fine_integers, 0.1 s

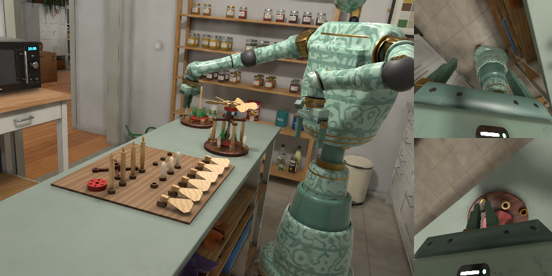R 460 -656 85, 7 -20 -98, -93 -37 0, 12. L 298 163 160, -1 0 -100, 0 -100 0, 110. Base. Camera 1122 1088 504, -40 -87 -30, -92 39 10
45999,-65598,8510,24855,-16930,2640,1210,29825,16313,15969,-31396,-3,146,11000,0,0,0

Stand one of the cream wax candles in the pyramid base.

45826,-65599,8158,24937,-17009,2697,1047,29807,16317,15973,-31397,-2,144,11000,-6,-6,1
